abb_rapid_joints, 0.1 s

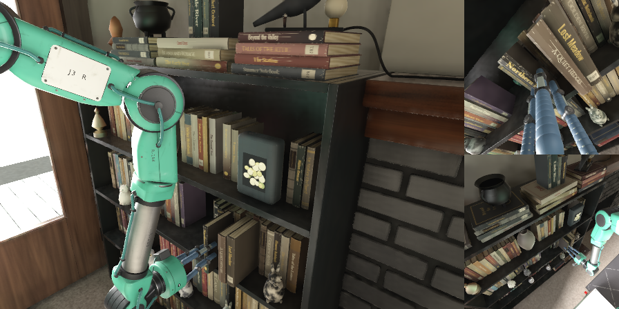R joints 23 72 34 91 -23 -103 -7, 702 -156 91, 100 0 -5, 0 -100 0, 32. Torso joints 245. Camera 162 -711 715, 71 61 -36, 65 -76 1
MoveAbsJ [22.5,71.6,34.5,91.0,-23.1,-102.9,-6.5], vmax, fine, tool0;
g_MoveTo 31.5;
Set_torso [245.2];

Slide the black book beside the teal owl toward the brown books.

MoveAbsJ [22.5,71.5,34.5,91.0,-23.1,-102.8,-6.5], vmax, fine, tool0;
g_MoveTo 53.8;
